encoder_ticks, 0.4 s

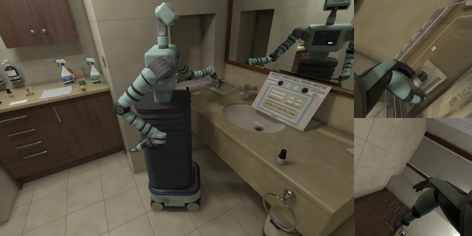R joints -53 12 -14 102 72 -153 161, -211 -230 294, -71 62 -34, -60 -78 -18, 81, tips 13 -10 103, 18 89 104, 3 90 105. L joints 23 32 43 54 34 -64 3, 443 653 367, 1 1 -100, -84 -54 -1, 54, tips 12 -5 104, 18 -72 105, 3 -72 105. Torso joints 344. Base. Camera 164 -1141 1028, -8 86 -50, 100 6 -6
1448,2189,1889,3210,2867,308,3879,81,13,-10,103,18,89,104,3,90,105,2311,2407,2542,2664,2431,1322,2080,54,12,-5,104,18,-72,105,3,-72,105,344,0,0,2048

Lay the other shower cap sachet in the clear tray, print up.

1448,2189,1889,3210,2867,308,3878,81,13,-10,103,18,89,104,3,90,105,2311,2406,2543,2675,2433,1310,2086,54,13,-6,104,17,-72,105,4,-72,105,344,0,0,2048
